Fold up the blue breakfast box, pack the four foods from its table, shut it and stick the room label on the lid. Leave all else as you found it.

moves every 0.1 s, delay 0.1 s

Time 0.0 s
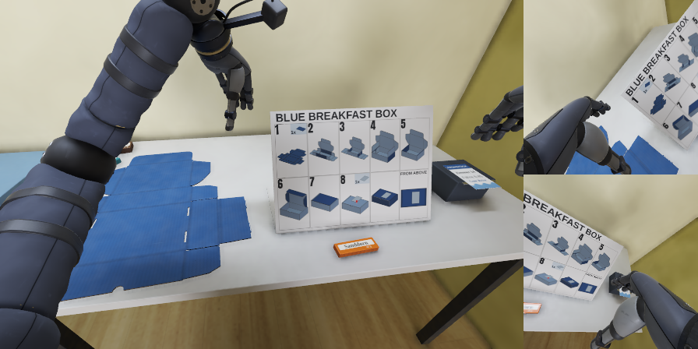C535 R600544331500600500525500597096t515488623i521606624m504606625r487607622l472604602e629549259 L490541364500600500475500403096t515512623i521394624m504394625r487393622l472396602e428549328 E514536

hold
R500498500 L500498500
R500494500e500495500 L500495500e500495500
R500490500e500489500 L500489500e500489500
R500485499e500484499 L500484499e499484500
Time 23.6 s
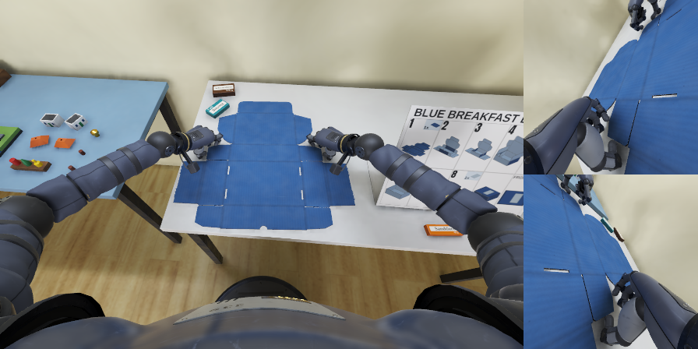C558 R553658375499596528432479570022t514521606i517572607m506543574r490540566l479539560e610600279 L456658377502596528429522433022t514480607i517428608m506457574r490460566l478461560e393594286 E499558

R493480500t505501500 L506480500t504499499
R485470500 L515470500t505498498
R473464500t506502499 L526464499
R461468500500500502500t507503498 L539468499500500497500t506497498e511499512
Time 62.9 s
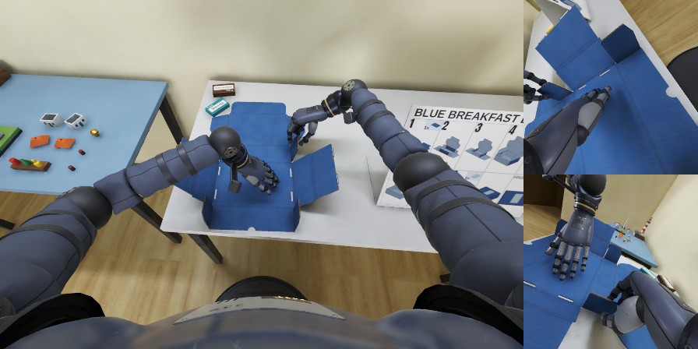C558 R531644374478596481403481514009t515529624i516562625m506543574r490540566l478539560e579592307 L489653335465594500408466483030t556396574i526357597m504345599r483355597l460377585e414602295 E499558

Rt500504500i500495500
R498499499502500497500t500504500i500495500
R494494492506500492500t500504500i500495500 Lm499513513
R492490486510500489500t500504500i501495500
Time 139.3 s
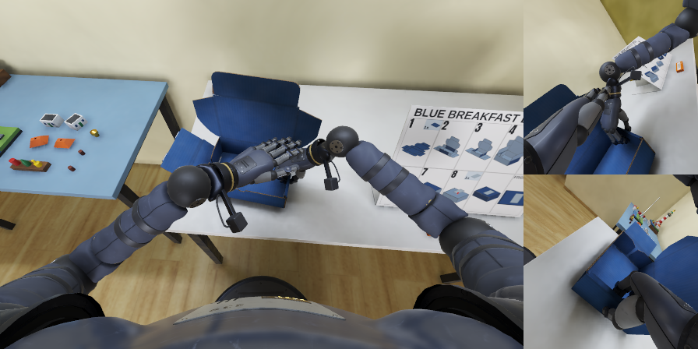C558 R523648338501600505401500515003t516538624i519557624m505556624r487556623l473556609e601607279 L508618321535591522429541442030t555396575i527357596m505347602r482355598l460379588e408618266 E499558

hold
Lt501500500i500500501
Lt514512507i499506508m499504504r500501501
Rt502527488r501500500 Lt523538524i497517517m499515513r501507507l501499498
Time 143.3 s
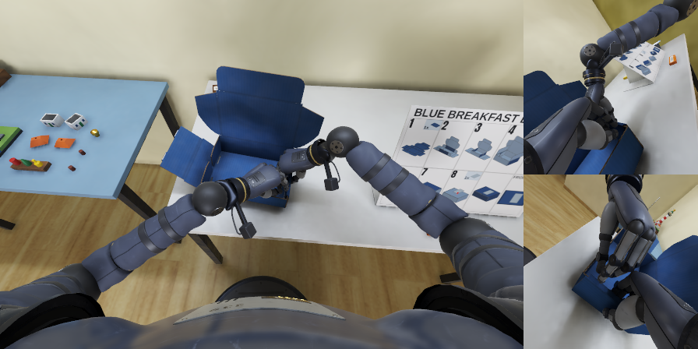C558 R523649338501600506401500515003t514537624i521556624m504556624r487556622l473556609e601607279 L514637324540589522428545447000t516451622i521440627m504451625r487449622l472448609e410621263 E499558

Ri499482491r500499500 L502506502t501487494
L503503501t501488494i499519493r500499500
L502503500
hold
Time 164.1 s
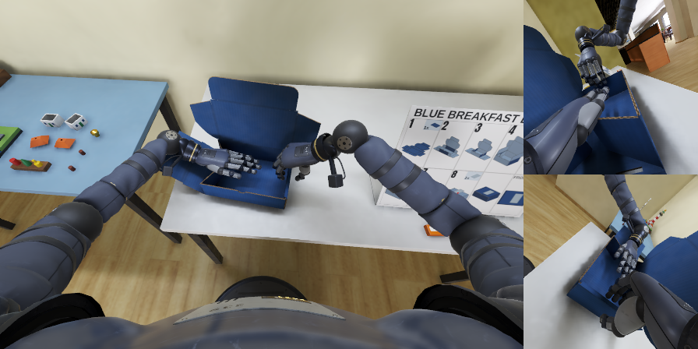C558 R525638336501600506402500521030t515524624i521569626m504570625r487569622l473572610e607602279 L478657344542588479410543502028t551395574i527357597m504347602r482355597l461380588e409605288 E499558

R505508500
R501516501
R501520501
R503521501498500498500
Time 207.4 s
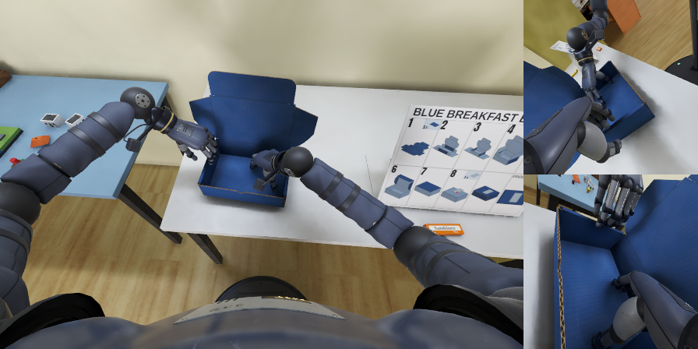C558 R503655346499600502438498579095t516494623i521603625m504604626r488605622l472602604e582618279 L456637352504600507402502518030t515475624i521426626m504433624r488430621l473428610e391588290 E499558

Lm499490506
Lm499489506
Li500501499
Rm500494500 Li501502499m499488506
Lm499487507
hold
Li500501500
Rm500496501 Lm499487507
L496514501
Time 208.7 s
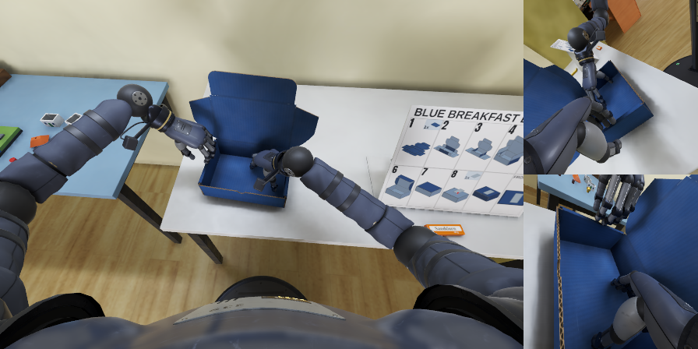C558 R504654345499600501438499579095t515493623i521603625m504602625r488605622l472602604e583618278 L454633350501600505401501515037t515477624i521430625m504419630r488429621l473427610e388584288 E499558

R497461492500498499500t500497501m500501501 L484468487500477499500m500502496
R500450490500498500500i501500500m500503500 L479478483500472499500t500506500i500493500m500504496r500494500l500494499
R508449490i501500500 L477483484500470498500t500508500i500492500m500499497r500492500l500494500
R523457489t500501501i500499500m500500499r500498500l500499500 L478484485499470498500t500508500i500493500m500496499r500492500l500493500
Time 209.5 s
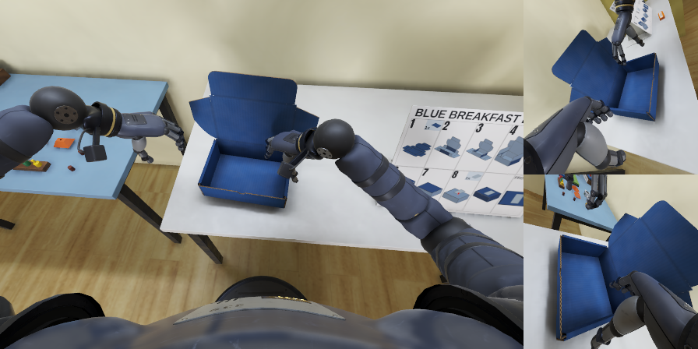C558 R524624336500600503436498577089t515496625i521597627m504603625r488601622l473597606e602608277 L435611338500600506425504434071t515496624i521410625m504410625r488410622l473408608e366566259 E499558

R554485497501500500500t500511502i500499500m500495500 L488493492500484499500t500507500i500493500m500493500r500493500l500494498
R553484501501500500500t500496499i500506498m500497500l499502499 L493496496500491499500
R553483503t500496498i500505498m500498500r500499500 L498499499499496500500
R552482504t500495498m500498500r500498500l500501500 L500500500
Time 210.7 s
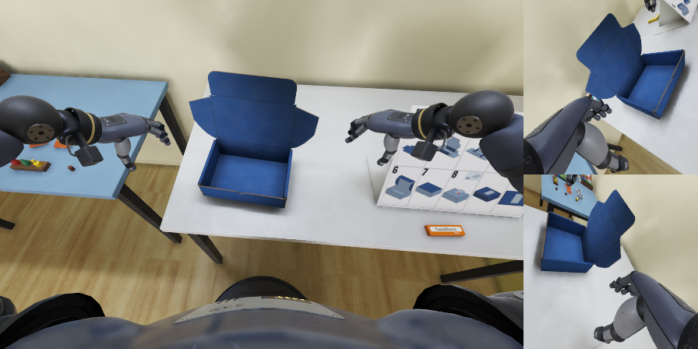C558 R567609337500600506435495576080t515501625i521596627m504596626r488598622l472598606e632581256 L432609335500600505437504423085t515503624i521403625m504403625r488403622l473403606e364561254 E499558

hold
Ri500504498
Ri500505498l500502499
R500500499t500508501m500498500 L500500499
Rt500516501i500501500m500496500
Rt500521501i500497501m500494501
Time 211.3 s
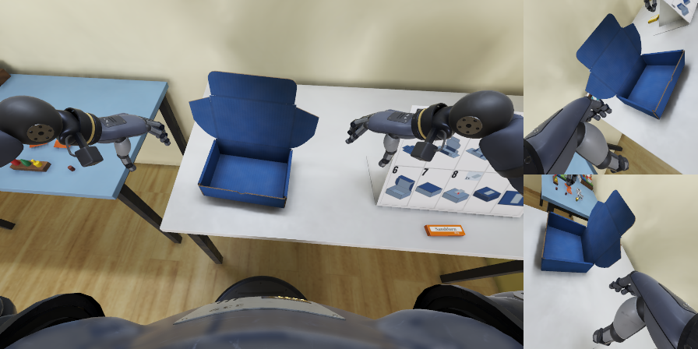C558 R567609337500600506435495576071t515508626i521595627m504594625r488598622l472600605e632581256 L432609335500600505437504423085t515503624i521403625m504403625r488403622l473403606e364561254 E499558

Rt500492499i500504498m500502500l500498501
hold
R500497500i500503498e500498500 L500497500e500496500
R500492500e500492500 L500492500e500490500
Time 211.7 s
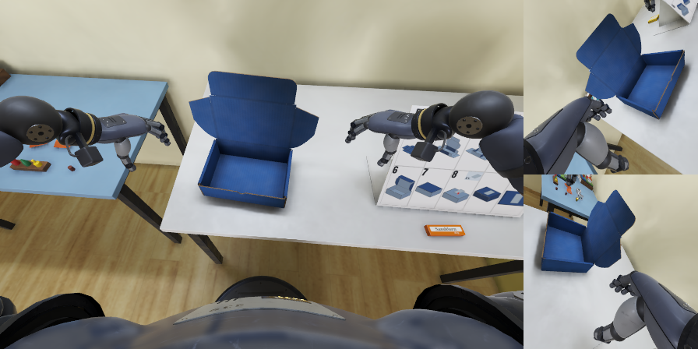C558 R567609337500600506435496576084t515499625i521598626m504596625r488598622l472598606e632581256 L432609335500600505437504423085t515503624i521403625m504403625r488403622l473403606e364561254 E499558

R500486500i500499500e500486500 L500486500e500485500
R501481500e500482500 L500481500e500482500
R501476500e500480501 L500476500e500480500
R500475500e500479502 L500475500e500479500
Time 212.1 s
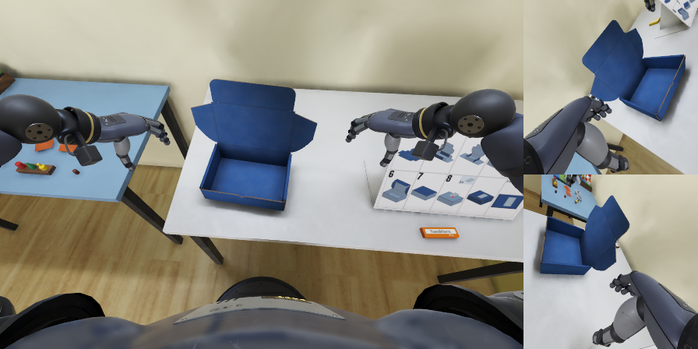C558 R568608337500600506435495576085t515497624i521597626m504597625r488598622l472598606e632581256 L432608335500600505437504423085t515503624i521403625m504403625r488403622l473403606e364561254 E499558

R499479500e500480501 L500479500e500480500
R500481499e500480500 L500481500e500481500
R500482500e500481499 L500482500e500481500
R500481500e500481500 L500481500e500480500
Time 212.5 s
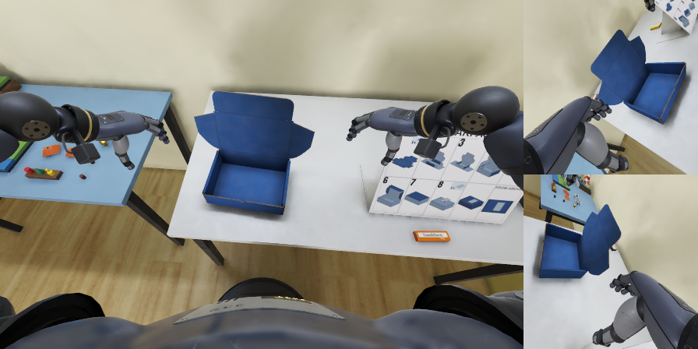C558 R567608337500600506435496576085t515497624i521597626m504597625r488598622l472598606e632582256 L432608335500600505437504423085t515503624i521403625m504403625r488403622l473403606e364562254 E499558

R500482500e500481500 L500481500e500481500
R500481500e500481500 L500481500e500481500
R500480500e500481500 L501480500e500481500
R500481500e500481500 L500481500e500481500
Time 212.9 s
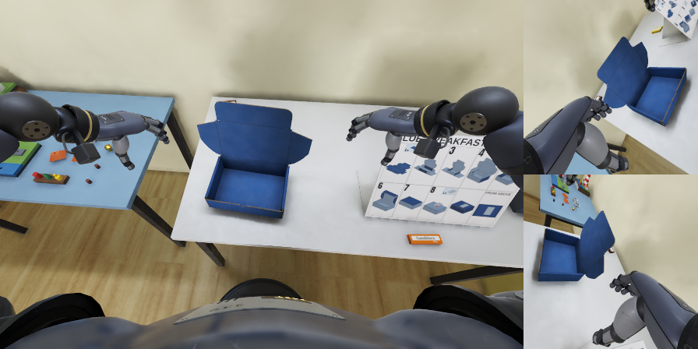C558 R567607337500600506435496576085t515497624i521597626m504597625r488598622l472598606e632580256 L432607335500600505437504423085t515503624i521403625m504403625r488403622l473403606e364561254 E499558

R500482499e500481500 L500482499e500481499
R500481499e500481500 L500482500e500481499
R500481500e500481500 L500482500e500481500
R500482500e500481500 L500481500e500481500
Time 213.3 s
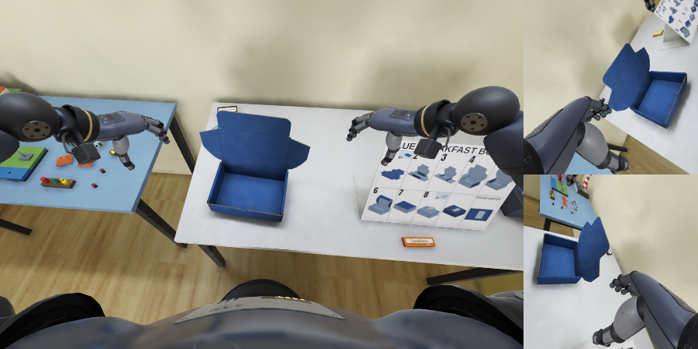C558 R567607337500600506435496576085t515497624i521597626m504597625r488598622l472598606e632580256 L432608335500600505437504423085t515503624i521403625m504403625r488403622l473403606e364560254 E499558

R500482500e500482500 L500481500e500482500
R500482500e500482500 L500482500e500482500
R500483500e499482500 L500484500e500482500
R500487500e499483498 L500487500e500482500
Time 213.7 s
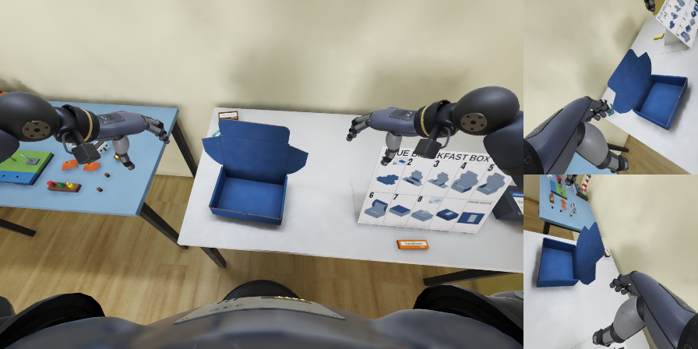C558 R567608337500600506435496576085t515497624i521597626m504597625r488598622l472598606e632580256 L432608335500600505437504423085t515503624i521403625m504403625r488403622l473403606e364561254 E499558

R500494500e499490499 L500493500
hold
hold
L500499500
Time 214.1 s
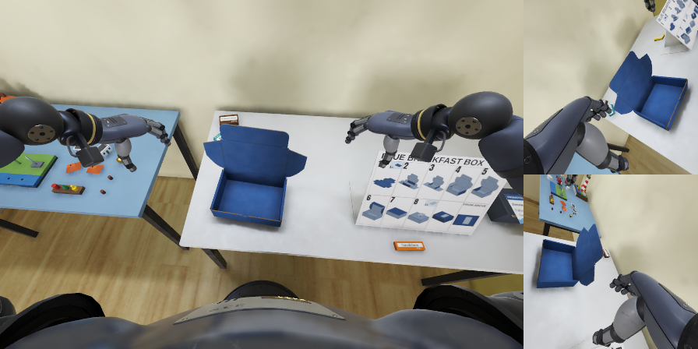C558 R567610337500600506435496576085t515497624i521597626m504597625r488598622l472598606e632581256 L432609335500600505437504423085t515503624i521403625m504403625r488403622l473403606e364561254 E499558

hold
hold
B500500497
R500499500 B500500487
B500500472
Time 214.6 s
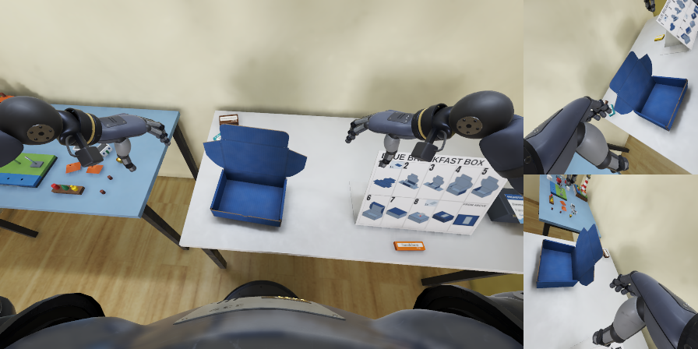C558 R567609337500600506435496576085t515497624i521597626m504597625r488598622l472598606e632581255 L432609335500600505437504423085t515503624i521403625m504403625r488403622l473403606e365561255 E499558

R501500500 L502499501 B500500458
R502500499 B500500448
R503500499 B500500439
L501500500500501500500 B500500432
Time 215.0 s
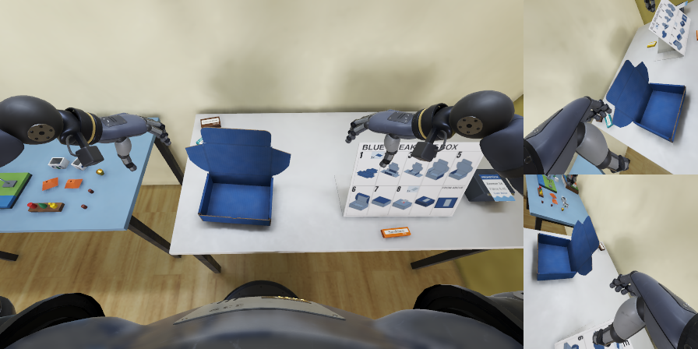C558 R568609336500600506435496576085t515497624i521597626m504597625r488598622l472598606e632581255 L432609335500600505437504423085t515503624i521403625m504403625r488403622l473403606e364561254 E499558

B500500428
B500500428
B500500430
B500500435
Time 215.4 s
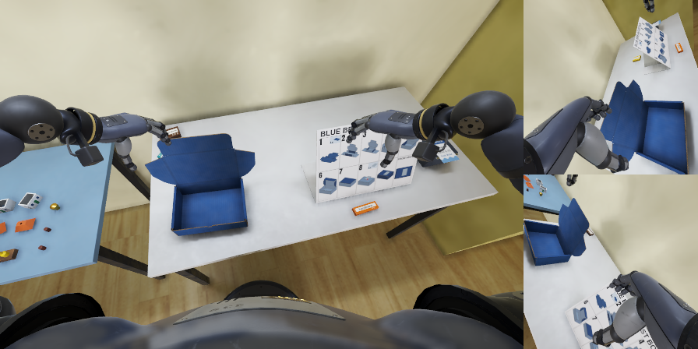C558 R568609336500600506435496576085t515497624i521597626m504597625r488598622l472598606e633581252 L433609335500600505436504423085t515503624i521403625m504403625r488403622l473403606e365561258 E499558

B500500442
B500500453
B500500465
R498499500 L498500499 B500500479
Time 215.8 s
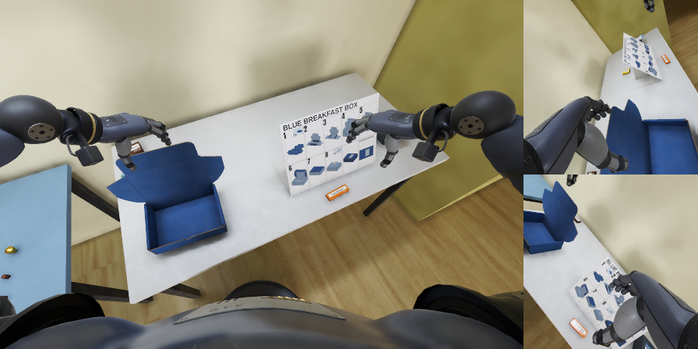C558 R568609336500600506435495576085t515497624i521597626m504597625r488598622l472598606e632581254 L432609335500600505436504423085t515503624i521403625m504403625r488403622l473403606e364561256 E499558

B501500492
R498500500 L498500499500499500500 B506500498
B516500496
B528500492
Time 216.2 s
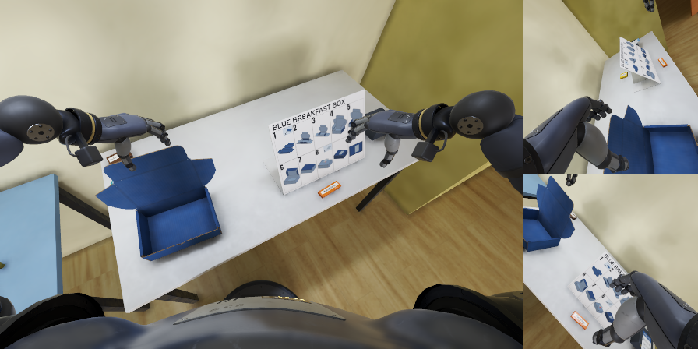C558 R567609337500600506435495576085t515497624i521597626m504597625r488598622l472598606e632581258 L432609336500600506437504423085t515503624i521403625m504403625r488403622l473403606e364561257 E499558

B539500489
B547499486
B554499483
B560499483
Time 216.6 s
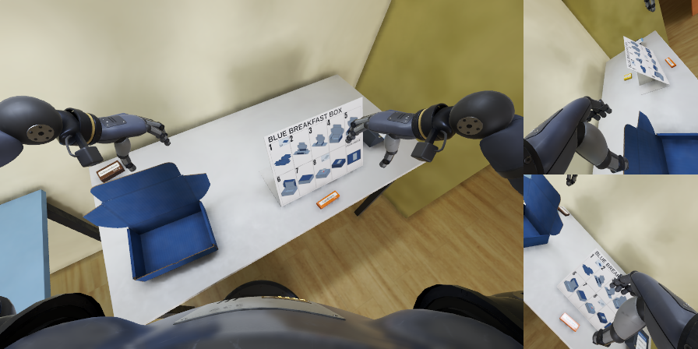C558 R567609337500600506435495576085t515497624i521597626m504597625r488598622l472598606e632581258 L432609335500600505437504423085t515503624i521403625m504403625r488403622l473403606e364561258 E499558

B563499482
R500500501 B564499480
L501500501 B564499480
B561499481
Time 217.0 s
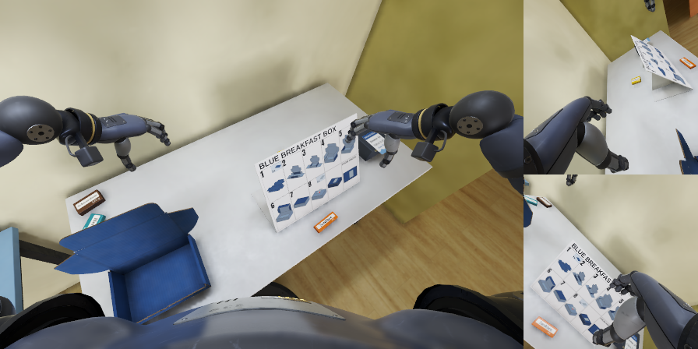C558 R567609337500600506435495576085t515497624i521597626m504597625r488598622l472598606e632581258 L432609335500600505437504423085t515503624i521403625m504403625r488403622l473403606e365561259 E499558

B556499482
B550499485
B542499488
B532500491
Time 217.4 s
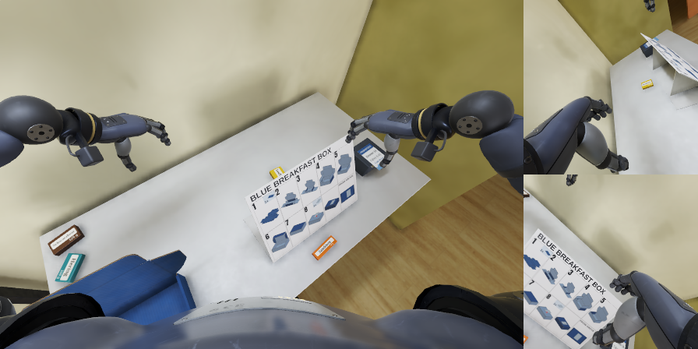C558 R567610336500600505435496576085t515497624i521597626m504597625r488598622l472598606e631581255 L432609335500600505437504423085t515503624i521403625m504403625r488403622l473403606e364561253 E499558

B521500495
B510500497
hold
hold
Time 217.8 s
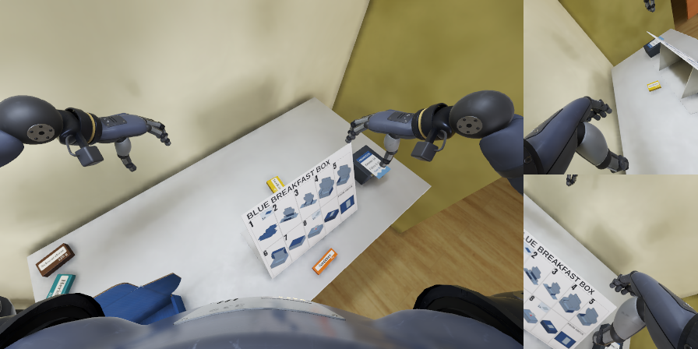C558 R567610336500600505435496576085t515497624i521597626m504597625r488598622l472598606e632581254 L432609335500600505437504423085t515503624i521403625m504403625r488403622l473403606e364561253 E499558

hold
hold
hold
E504500
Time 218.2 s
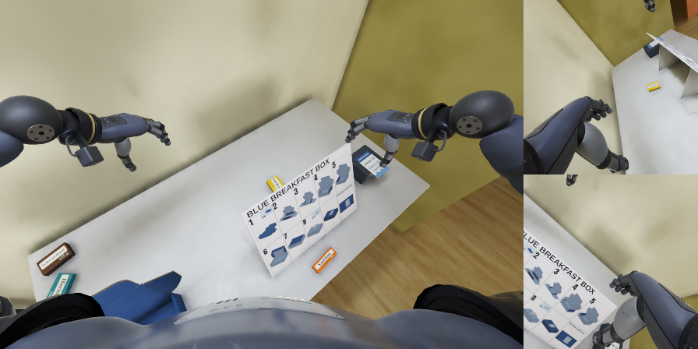C558 R567609337500600506435495576085t515497624i521597626m504597625r488598622l472598606e632581256 L432609335500600505437504423085t515503624i521403625m504403625r488403622l473403606e364561255 E499558

E522500
E551500
E584500
E613500
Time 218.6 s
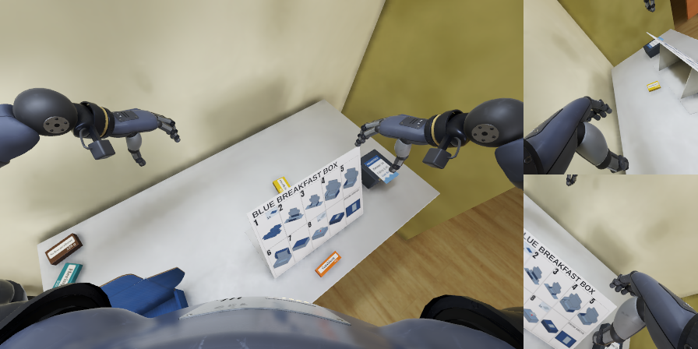C558 R585609323501600506450495586085t515497624i521597626m504597625r488598622l472598606e633581232 L452609346501600505424504435085t515503624i521403625m504403625r488403622l473403606e370561279 E509558

E631500
E637500
E628501
E607501
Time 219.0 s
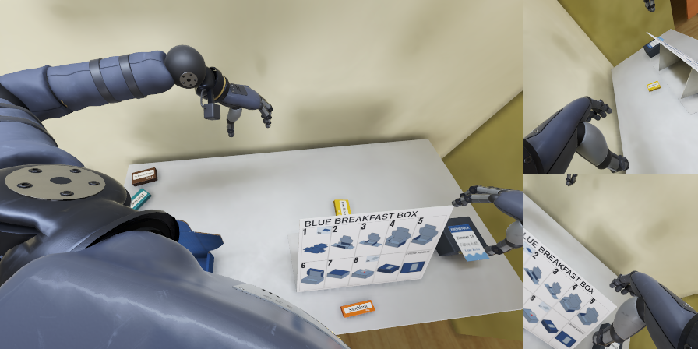C558 R617609271504600505498496600085t515497624i521597626m504597625r488598622l472598606e615581167 L512609356503600504402504481085t515503624i521403625m504403625r488403622l473403606e408561337 E538558

E575500
hold
hold
hold
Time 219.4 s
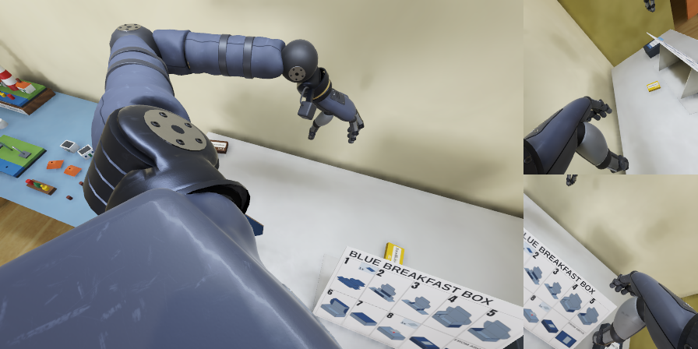C558 R623609232505600503530495595085t515497624i521597626m504597625r488598622l472598606e588581135 L550609346504600503401504513085t515503624i521403625m504403625r488403622l473403606e445561361 E557558

hold
hold
hold
hold
L498507503500496500500
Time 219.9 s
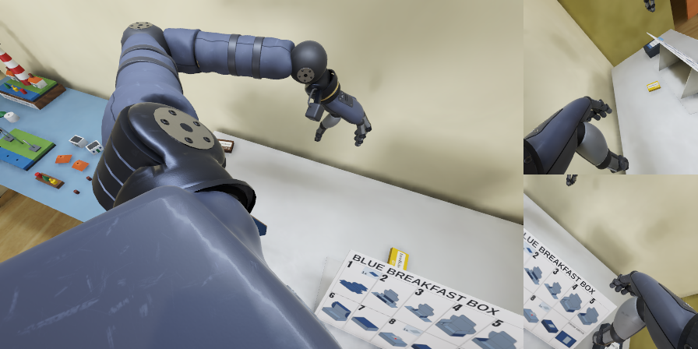C558 R623609231505600503531496595085t515497624i521597626m504597625r488598622l472598606e587581134 L551609345505600503401504514085t515503624i521403625m504403625r488403622l473403606e446561361 E557558

L496517508501492501500
L492530514502486502500
L489541520502480503500t500501500m500499500r500499500l500499500
L488548523503476503500
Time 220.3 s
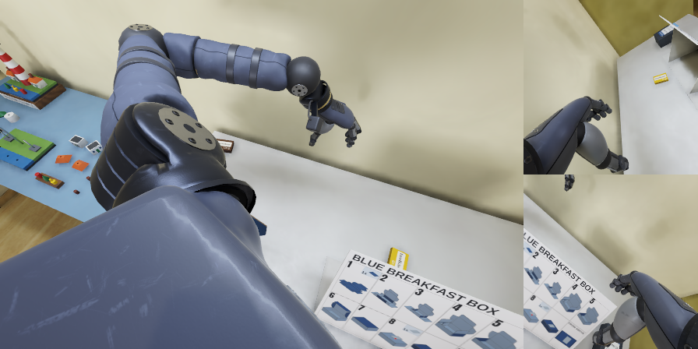C558 R623609231505600503531495595085t515497624i521597626m504597625r488598622l472598606e587581134 L548622352500600505400501493085t515503624i521403625m504403625r488403622l473402606e445562361 E557558

L488550524503475503500i500499500
L487551525503475503500
L486550525504475503500m500499500r500499500l499498499
L483549526504475503500
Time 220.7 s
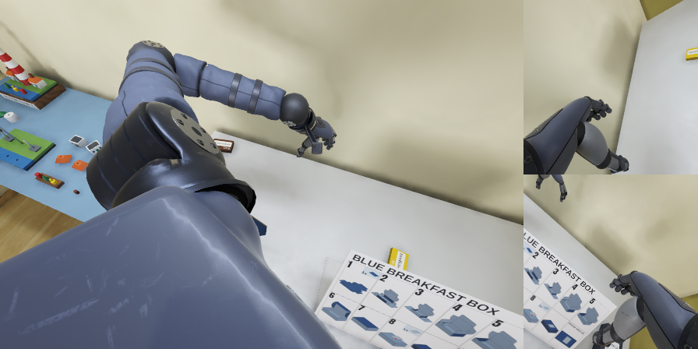C558 R623609231505600503531495595085t515497624i521597626m504597625r488598622l472598606e587581134 L542644363493599509410498456087t515504624i521402625m504402625r488402622l473403606e446571359 E557558

L478546527503476503500t500501500
L471540529503478502500
L466534530503480502500
L460528529503483502500
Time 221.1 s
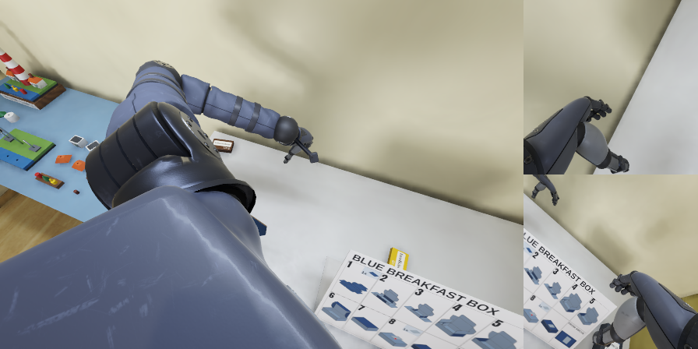C558 R623609231505600503531495595085t515497624i521597626m504597625r488598622l472598606e587581134 L529662375486599509430497428088t514505624i521402625m504402625r488401622l473403606e446578357 E557558

L455522529502485502500i500499500
L452516529502487502500
L452513529502488502500
L451512529502489502500
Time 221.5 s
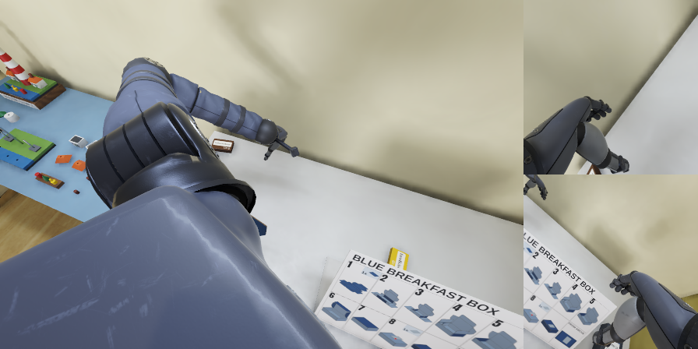C558 R623609231505600503531495595085t515497624i521597626m504597625r488598622l472598606e587581134 L509670389482598509447498415089t514505624i521401625m504402625r488401622l473403606e440573356 E557558

L451512528501489502500m500499500r500499500
L451512528501489501500
L451512528502489501500
L451512528502489502500e499495501
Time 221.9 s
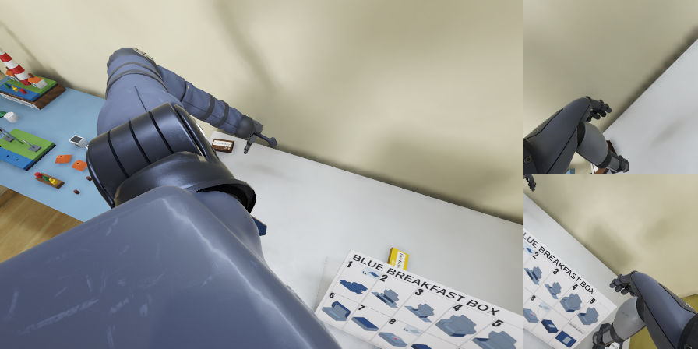C558 R623609231505600503531495595085t515497624i521597626m504597625r488598622l472598606e587581134 L487676401479597507462499407089t514505624i521401625m504401625r488401622l473403606e436569355 E557558

L452512528501489502500l500497499
L454511528501489501500
L456511525501490501500
L467508519501493501500
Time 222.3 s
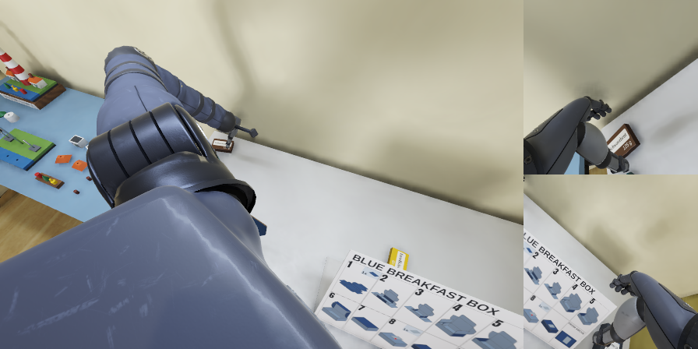C558 R623609231505600503531495595085t515497624i521597626m504597625r488598622l472598606e587581134 L464681415476597504479499402089t514505624i521401625m504401625r488400622l472401605e436569355 E557558

L480505511501495501500
L491502505
hold
hold
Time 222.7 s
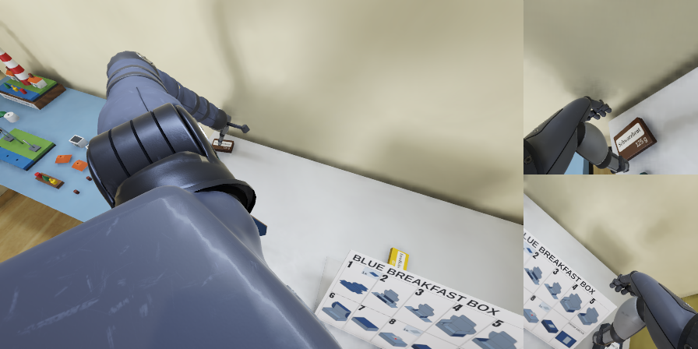C558 R623609231505600503531496595085t515497624i521597626m504597625r488598622l472598606e587581134 L460682417475597504482500402089t514505624i521401625m504401625r488400622l472400605e437571355 E557558

hold
L498510499t501497500i500503500m500503500r500503500l500501501
L495520499t501494501m500501500r500505500l500504502
L495525499t500496500i500503500m500503500r500503500l500501500
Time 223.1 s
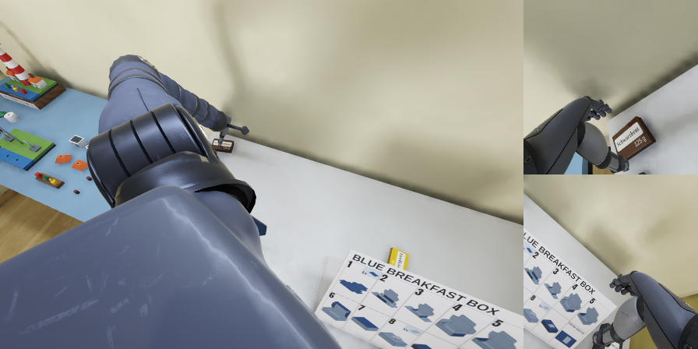C558 R623609231505600503531495595085t515497624i521597626m504597625r488598622l472598606e587581134 L459687417475597504482500402084t515502624i521404625m504403625r488403622l473402606e437575354 E557558

L496525499t500495500r500503500l500503501
L498523499t500489501i500506501m500504500
L500519500t500498500i500502500m500501500
L501515500t500504500m500501500l499497499
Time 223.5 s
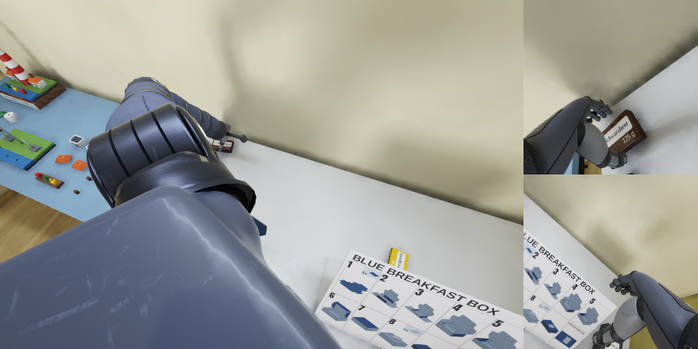C558 R623609231505600503531495595085t515497624i521597626m504597625r488598622l472598606e587581134 L458697416475597504482499402072t515494625i521408626m504406625r488406622l474409608e441585351 E557558

L500510500
L500505500
hold
hold
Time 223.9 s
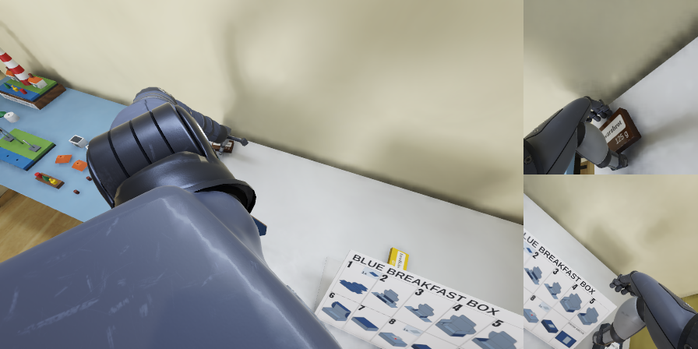C558 R623609231505600503531496595085t515497624i521597626m504597625r488598622l472598606e587581134 L458700416475597504482500402079t515500625i521407625m504406625r488406622l473405607e442588350 E557558

Lt500498500i500504500m500504500r500504500l500504501
Lt500497500i500505500m500505500r500505500l500504502
Li500505500m500505500r500505500l500503501
Lt500497500m500504500l500502501
hold
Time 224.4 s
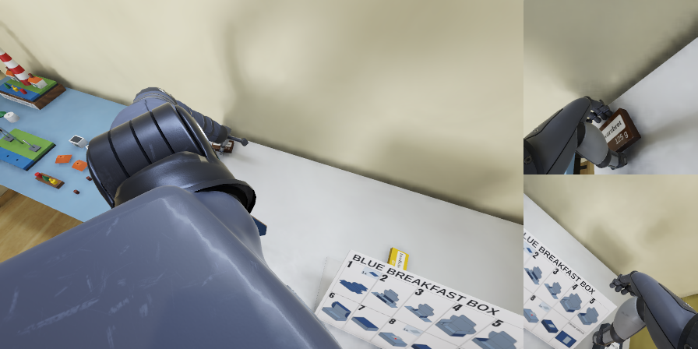C558 R623609231505600503531496595085t515497624i521597626m504597625r488598622l472598606e587581134 L458700416475597505482500402071t515497625i521411625m504411625r488411622l473409608e442588350 E557558

Lt500497500m500501500
Lt500499500i500502500m500501500
Lt500493500i500506500m500503500
Lt500489500i500508500m500504500r500506500l500506500
Lt501483499i500510500m500505499r500507500l500507500
